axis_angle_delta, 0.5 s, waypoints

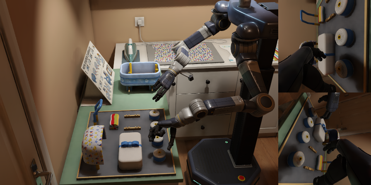R 506 196 149, 61 -3 -79, 25 96 15, 79, tips 15 0 125, 24 94 126, 6 94 125, -10 40 67, -22 39 60. L 516 524 99, 40 49 -77, -77 63 0, 80, tips 15 0 124, 24 -94 125, 6 -94 125, -10 -40 66, -21 -39 59. Base. Camera 603 1476 973, 0 -85 -53, -100 2 -3

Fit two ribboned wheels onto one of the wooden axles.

right position: 1.2 12.6 -4.9; rotation: -0.89 -0.11 0.45 9.9; gripper: 8.0; thumb: 0.0 0.0 0.0; index: 0.0 0.0 0.0; middle: 0.0 0.0 0.0; ring: 0.0 0.0 0.0; little: 0.1 0.0 -0.1
left position: 0.0 0.0 0.0; rotation: -0.91 0.15 0.38 0.1; gripper: 7.9; thumb: 0.0 0.0 0.0; index: 0.0 0.0 0.0; middle: 0.0 0.1 0.0; ring: 0.0 -0.1 0.0; little: 0.0 -0.1 -0.1
base: 0.0 0.0 0.0
